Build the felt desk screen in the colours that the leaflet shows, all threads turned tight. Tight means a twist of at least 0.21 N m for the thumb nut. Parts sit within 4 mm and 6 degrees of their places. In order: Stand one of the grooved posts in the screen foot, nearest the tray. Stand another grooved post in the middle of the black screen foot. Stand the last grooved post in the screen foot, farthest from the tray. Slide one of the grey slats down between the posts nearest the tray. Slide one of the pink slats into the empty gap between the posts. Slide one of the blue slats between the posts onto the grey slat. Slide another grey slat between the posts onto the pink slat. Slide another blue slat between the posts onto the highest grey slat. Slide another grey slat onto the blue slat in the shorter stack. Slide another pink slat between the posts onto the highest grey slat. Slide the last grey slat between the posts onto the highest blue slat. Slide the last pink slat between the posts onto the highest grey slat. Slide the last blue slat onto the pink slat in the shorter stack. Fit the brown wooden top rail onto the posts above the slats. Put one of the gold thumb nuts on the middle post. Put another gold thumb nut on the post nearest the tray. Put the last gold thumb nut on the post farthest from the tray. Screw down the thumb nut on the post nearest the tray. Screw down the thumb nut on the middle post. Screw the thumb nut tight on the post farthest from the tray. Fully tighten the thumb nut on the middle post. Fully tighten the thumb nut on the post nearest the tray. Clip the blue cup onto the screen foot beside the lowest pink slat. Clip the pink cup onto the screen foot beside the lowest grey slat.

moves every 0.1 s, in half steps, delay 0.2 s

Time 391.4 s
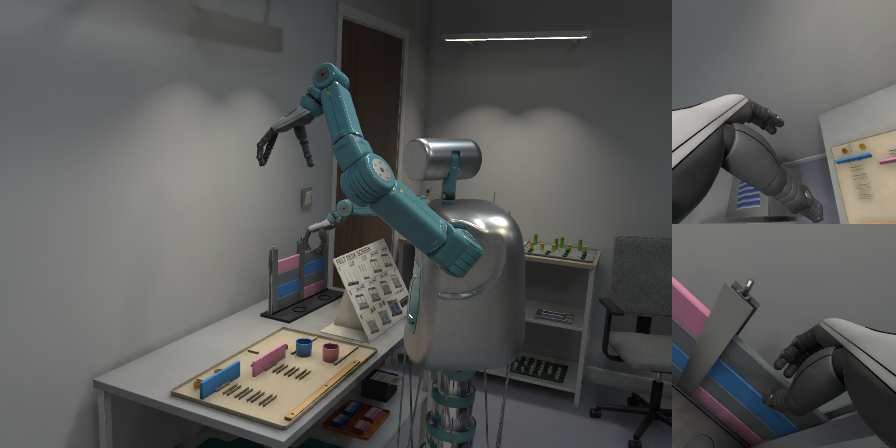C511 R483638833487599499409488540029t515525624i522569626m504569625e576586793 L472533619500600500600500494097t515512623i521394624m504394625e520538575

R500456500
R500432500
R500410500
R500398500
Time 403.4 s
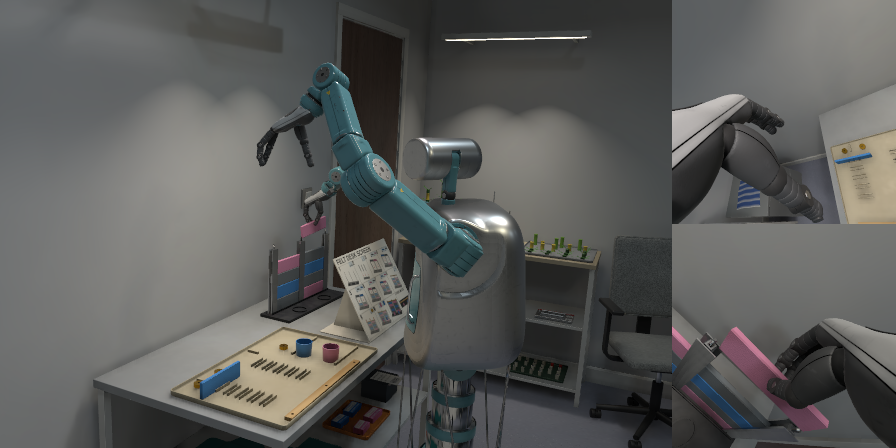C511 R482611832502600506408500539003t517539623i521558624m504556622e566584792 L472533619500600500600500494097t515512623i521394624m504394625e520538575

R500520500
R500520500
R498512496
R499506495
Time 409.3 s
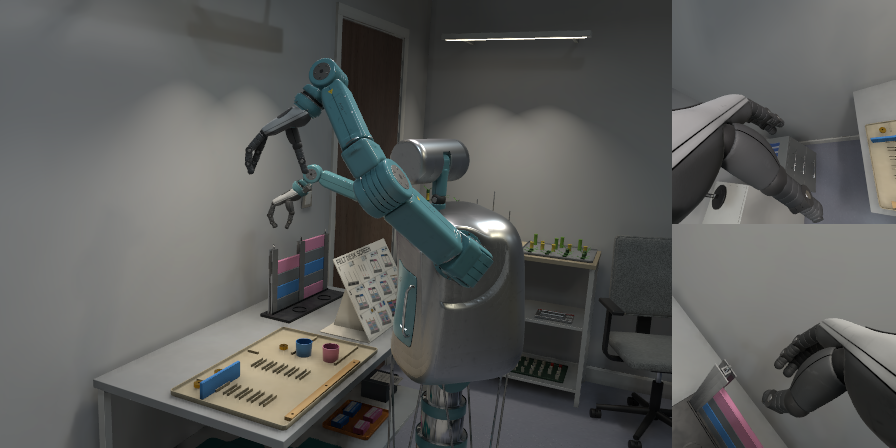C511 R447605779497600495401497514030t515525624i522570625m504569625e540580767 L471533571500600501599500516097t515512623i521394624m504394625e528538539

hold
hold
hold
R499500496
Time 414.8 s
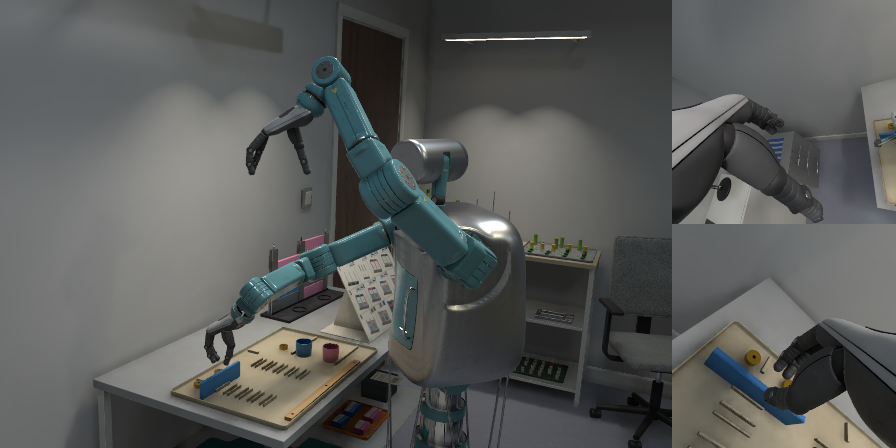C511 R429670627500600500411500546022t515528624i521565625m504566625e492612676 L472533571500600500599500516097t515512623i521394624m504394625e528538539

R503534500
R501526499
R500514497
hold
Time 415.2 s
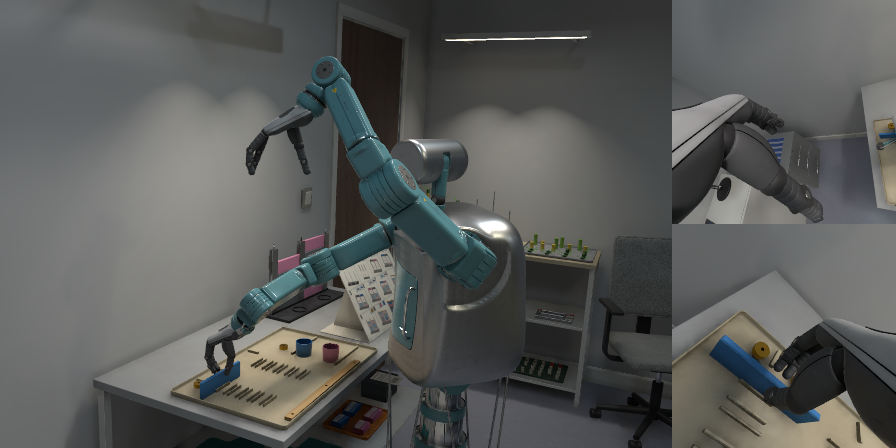C511 R429676627500600500411500545022t515528624i521565625m504566625e494615674 L472533571500600500599500516097t515512623i521394624m504394625e528538539

R499500501
hold
hold
hold
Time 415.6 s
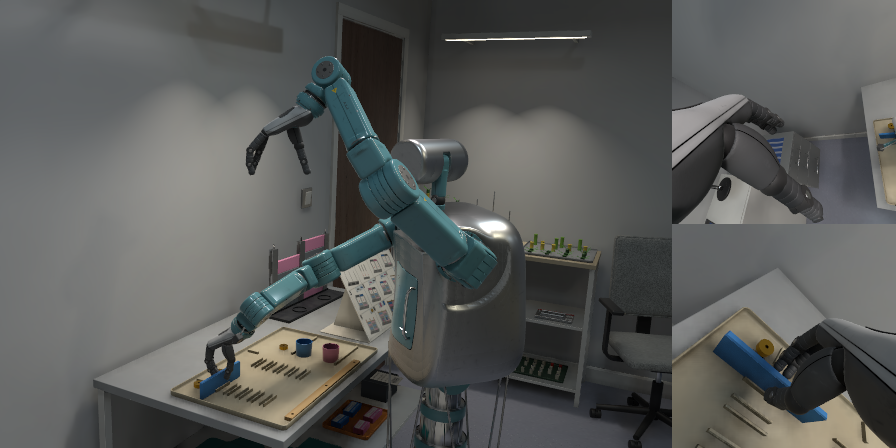C511 R429677627500600500411500545022t515528624i521565625m504566625e494615674 L472533571500600500599500516097t515512623i521394624m504394625e528538539

Rt501508500i501495500m500494499
Rt502513497i501492498m500492497
Rt502514497i501492498m500492497
Rt502514495i500492497m500492496
Rt502514495i499492497m500492496
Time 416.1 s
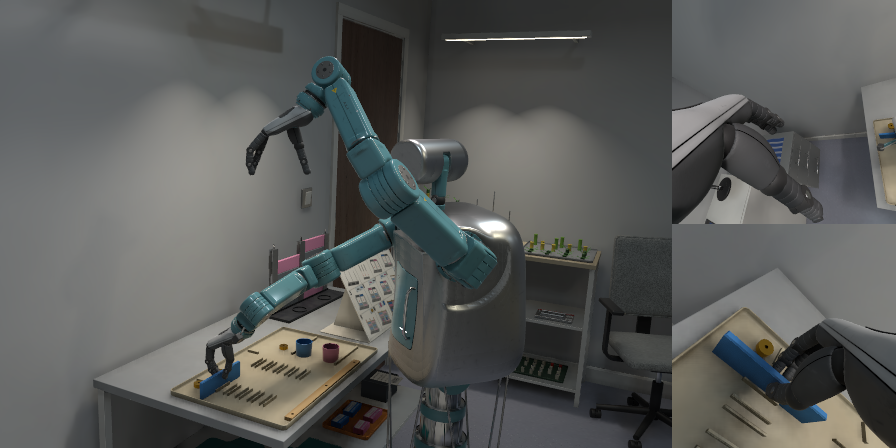C511 R429677627500600500411500545006t516538623i522559624m504559623e494615674 L472533571500600500599500516097t515512623i521394624m504394625e528538539

Rt501515494
hold
hold
Rm501492496
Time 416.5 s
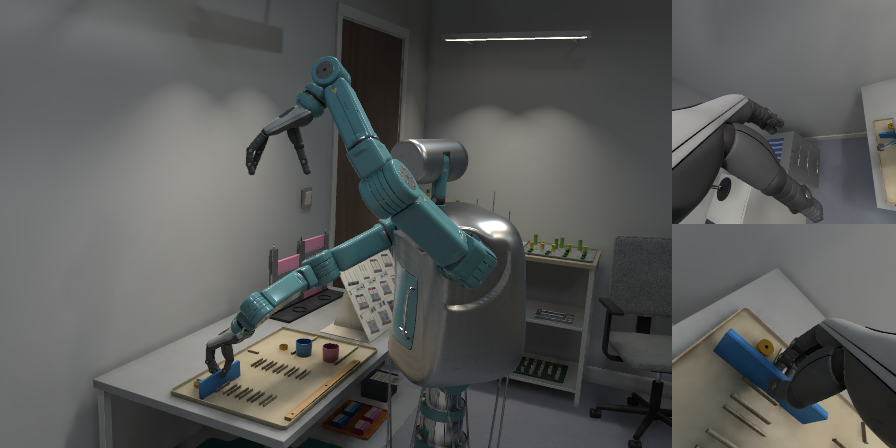C511 R429677627500600500411500545004t516539622i522558624m504558622e494615674 L472533571500600500599500516097t515512623i521394624m504394625e528538539

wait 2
R500486500
R501468501
R502444507
R503430520e479474538
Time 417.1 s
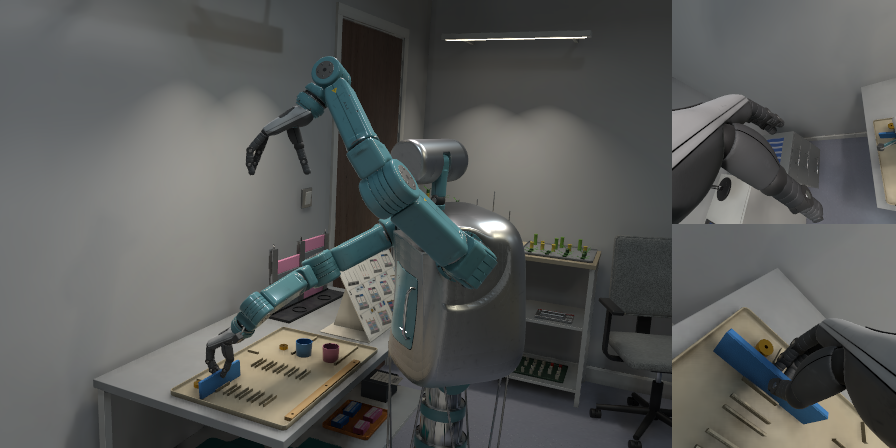C511 R429675627500600500411500545004t517539622i522558624m505558622e493615676 L472533571500600500599500516097t515512623i521394624m504394625e528538539

R509432551e478478571
R515442579501500499500e483486595
R517450597e491490606
R517452603503500497500e499488605
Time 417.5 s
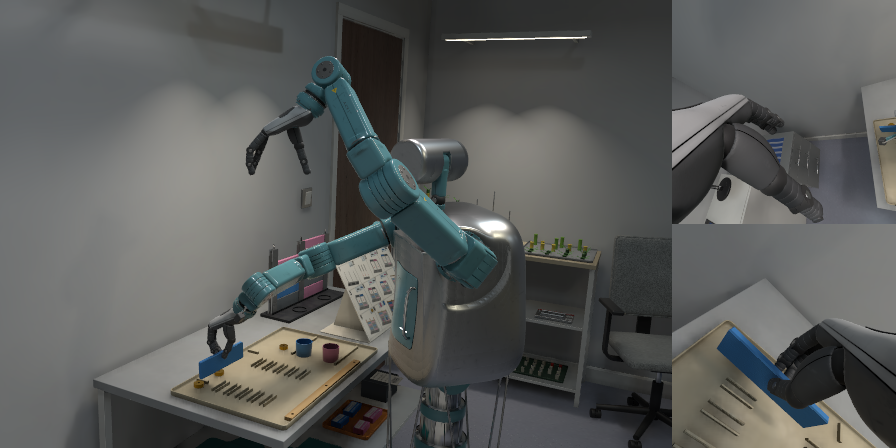C511 R431661636500600500411500545004t517539623i522559624m505557622e489611690 L472533571500600500599500516097t515512623i521394624m504394625e528538539

R518454602e507486602
R518454602e513482599
R520454603501500499500e520478597
R521456604503498497500
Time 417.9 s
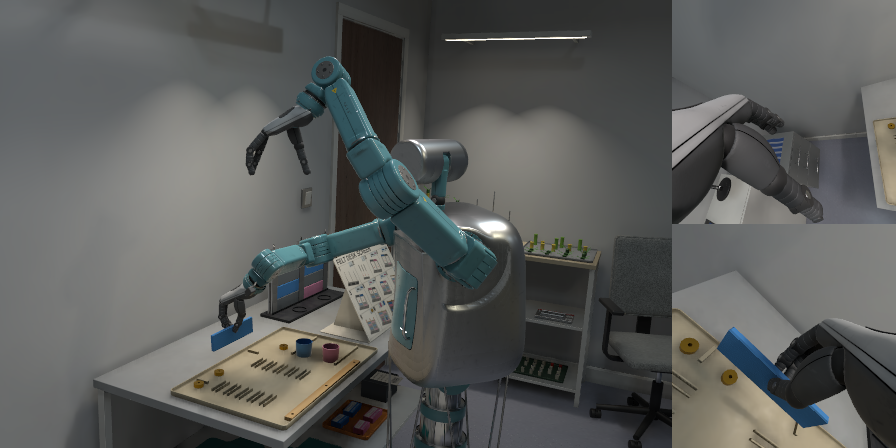C511 R435652655500600501411500545004t517539623i522559624m505557622e490608712 L472533571500600500599500516097t515512623i521394624m504394625e528538539

R523456603
R523456600
R525456600501500499500
R527456601
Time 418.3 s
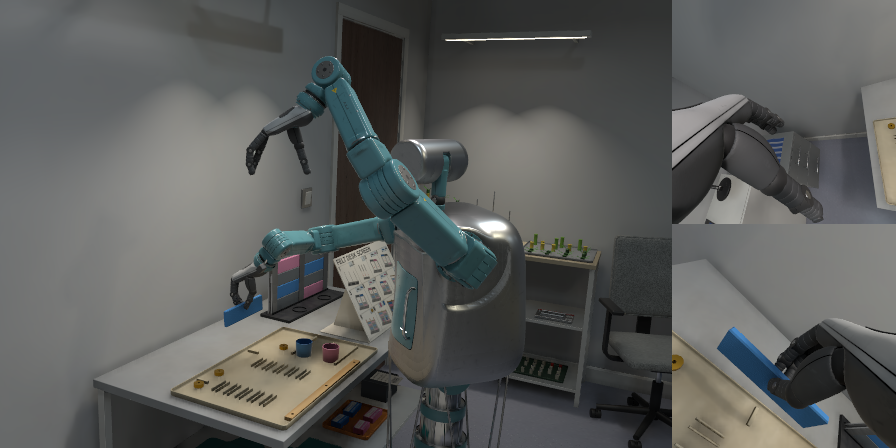C511 R439642677501600502410500544004t517539623i522559624m505557622e497603732 L472533571500600500599500516097t515512623i521394624m504394625e528538539

R528458600503500497500e555462578
R531458600
R534458600
R534458600501500499500
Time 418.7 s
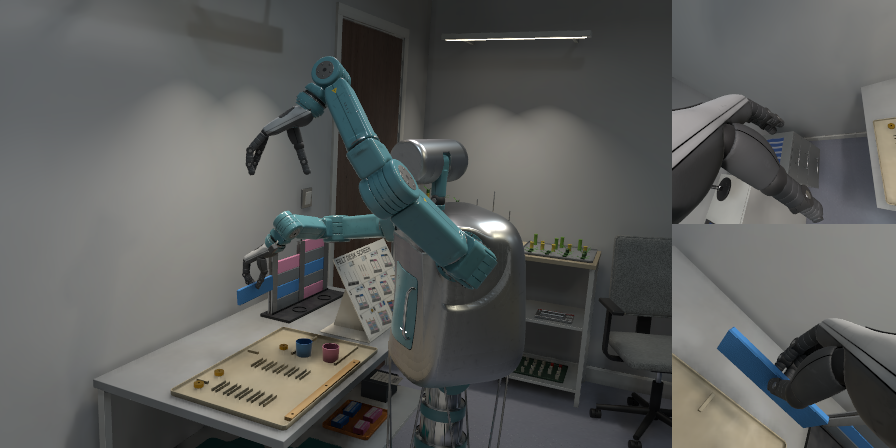C511 R445633699502600503410500544004t517539623i522559624m505557622e509595749 L472533572500600500599500516097t515512623i521394624m504394625e528538539

R534460600
R534460600501500499500
R532462601503500497500
R530464601
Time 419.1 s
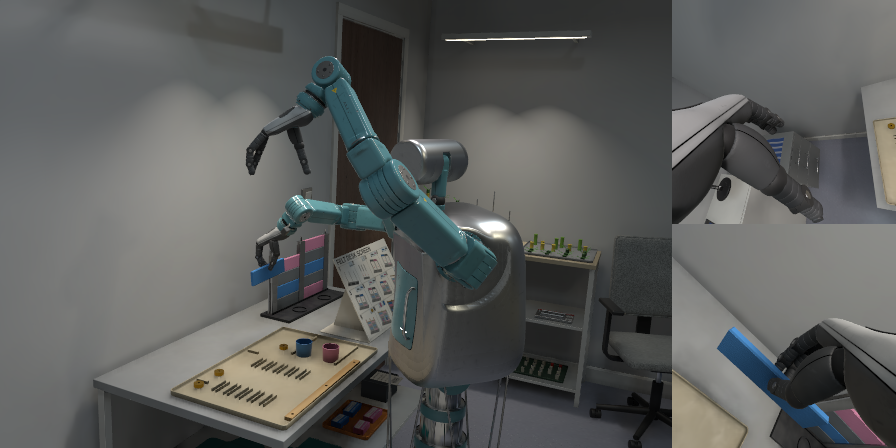C511 R453623723502600504410500544004t517539623i522559624m505557622e526587761 L472533571500600500599500516097t515512623i521394624m504394625e528538539

R524466604501498499500
R521468607
R517472609503500500500
R511474609
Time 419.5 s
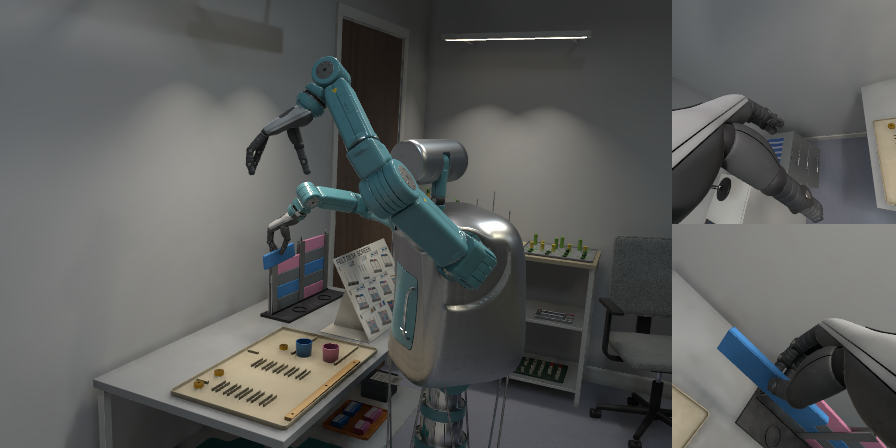C511 R459615745503600505410501543004t517539623i522559624m505557622e543580767 L472533571500600500599500516097t515512623i521394624m504394625e528538539

R506476609501500499500
R504478610501498499500
R503480612504498499500
R501480610
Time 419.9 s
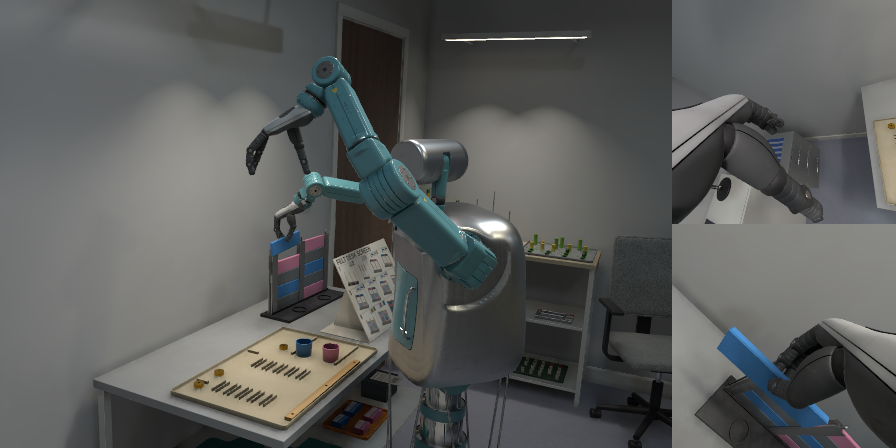C511 R461611766504600506410501543004t517539623i522559624m505557622e552576768 L472533571500600500599500516097t515512623i521394624m504394625e528538539

R498486599
R495494582503500500500
R492506554
R490516527
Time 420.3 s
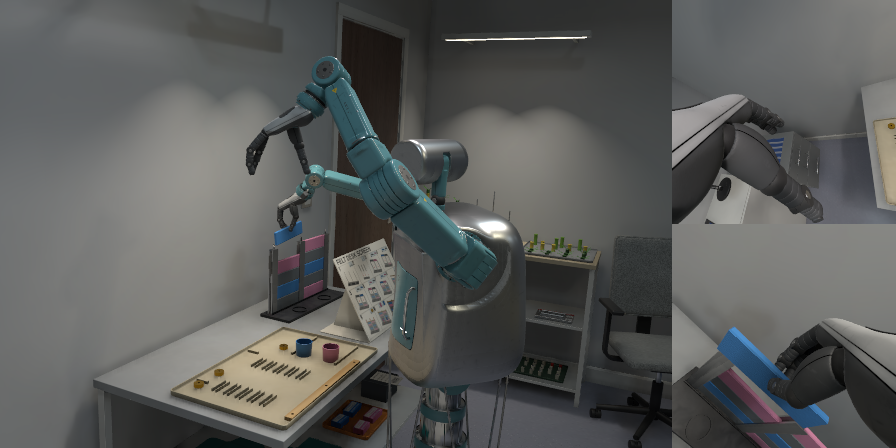C511 R461607790505600508409501542004t517539623i522559624m505557622e551576768 L472533572500600500599500516097t515512623i521394624m504394625e528538539

R493514510
hold
hold
hold
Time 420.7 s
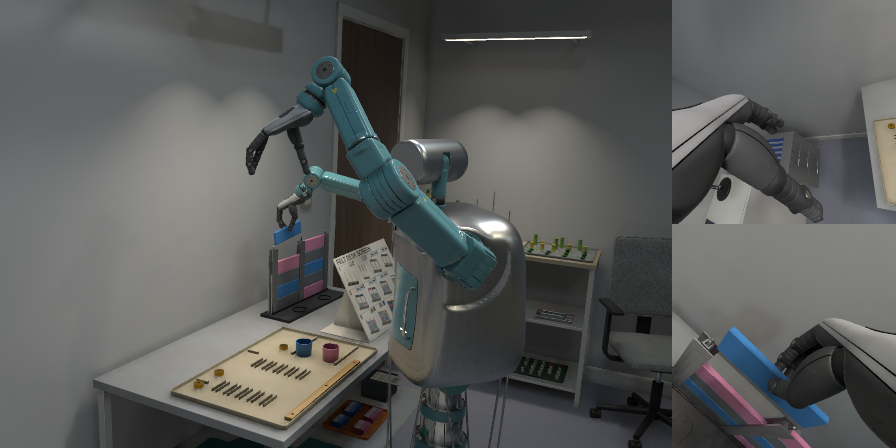C511 R459610794505600509409501542004t517539623i522559624m505557622e549577768 L472533571500600500599500516097t515512623i521394624m504394625e528538539

hold
R501506501499500501500
R504514501497498506500
R506520500497498506500e520500503
R504522501497498506500
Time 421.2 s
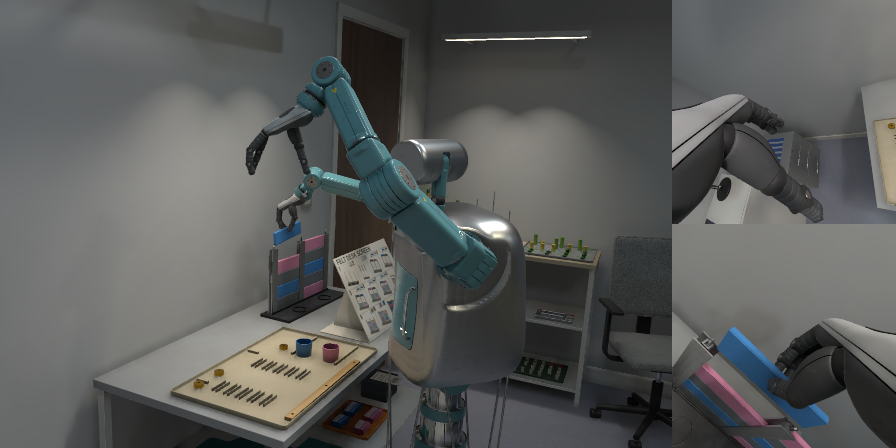C511 R460612794502600508409499541004t517539623i522559624m505557622e551576768 L472533571500600500599500516097t515512623i521394624m504394625e528538539

R500522500
R501522499
R499516496499500501500
R499508496
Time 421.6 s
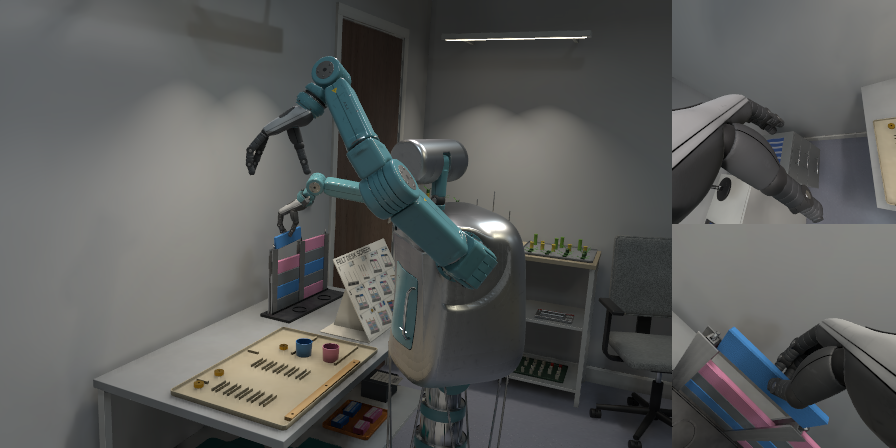C511 R460616794501600507409498541004t517539623i522559624m505557622e553576768 L472533572500600500599500516097t515512623i521394624m504394625e528538539

R499504499499500501500
R500504500496500501500
R501508501494500503500
R501508504493500504500
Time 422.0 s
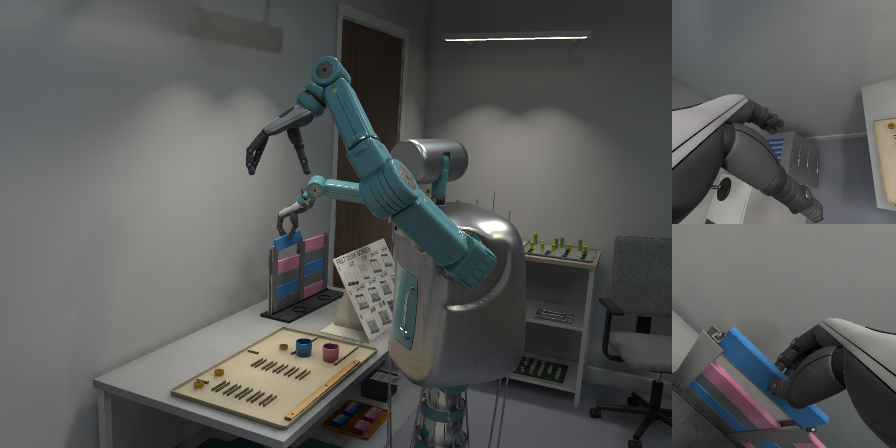C511 R460617793499600505409497541004t517539623i522559624m505557622e553576768 L472533571500600500599500516097t515512623i521394624m504394625e528538539

R501510504492500506500
R501510504493500504500
R503514503494500503500
R503520503
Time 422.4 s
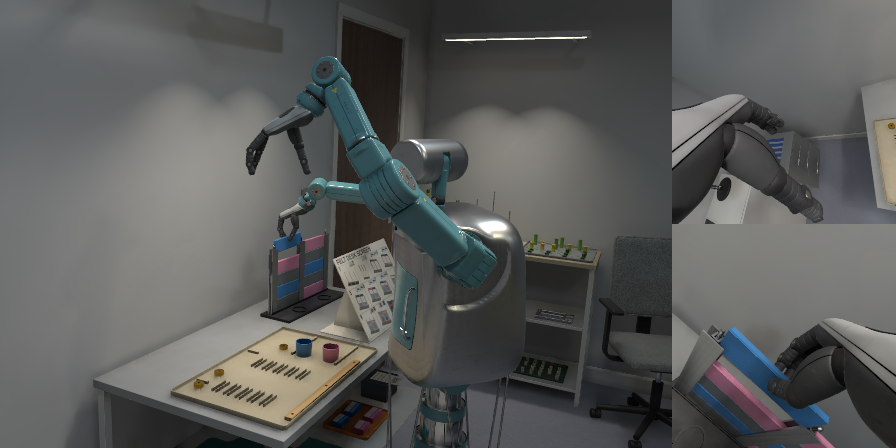C511 R460619794496600500409496541004t517539623i522559624m505557622e555576769 L472533571500600500599500516097t515512623i521394624m504394625e528538539

R501514501
R501506501
hold
R500500500
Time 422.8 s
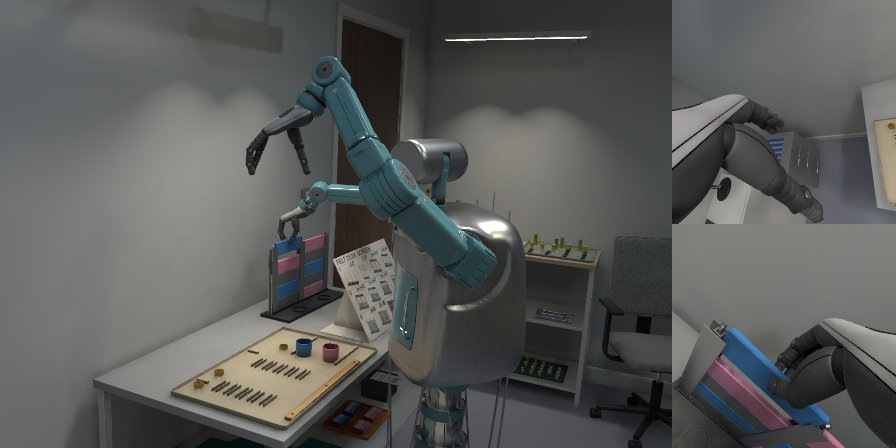C511 R460622794495600498409497541004t517539623i522558624m505557622e555576769 L472533571500600500599500516097t515512623i521394624m504394625e528538539

R500502500
R500512500
R500522500
R500526500
R499524499
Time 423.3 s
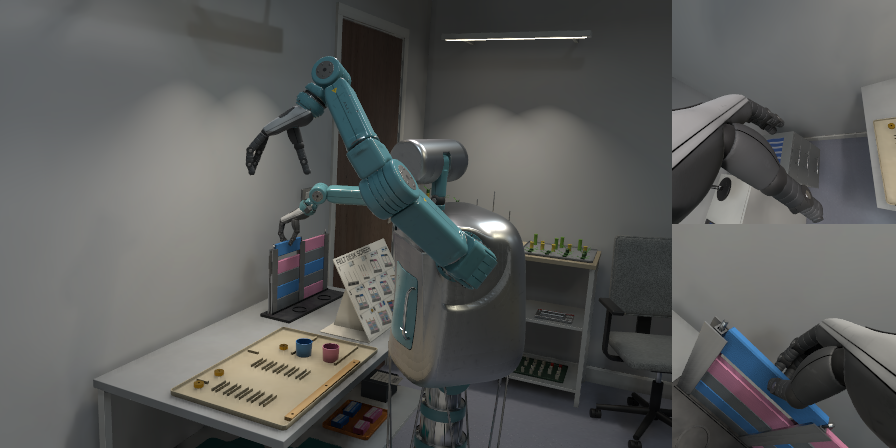C511 R460624794496600498409497541004t517539623i522558624m505557622e555576769 L472533571500600500599500516097t515512623i521394624m504394625e528538539

R499514499
R500504500
hold
hold
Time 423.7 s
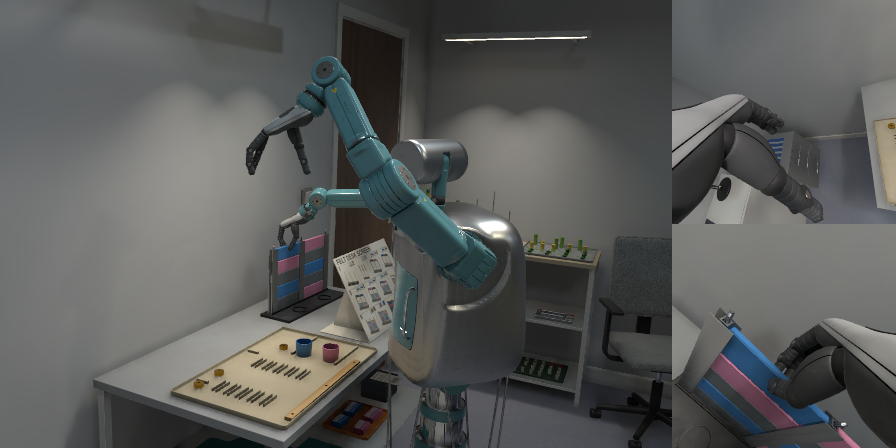C511 R460628794495600498409497541004t517539623i522558624m505557622e555576769 L472533571500600500599500516097t515512623i521394624m504394625e528538539

hold
Rt500511496i500494498m500495497
Rt500504499i500498499m500498499
Rt500499500i500501500m500501500
Rt500499500i500501500m500501500
Rt500498500i500502500m500502500
Rt500498500i500502500m500502500
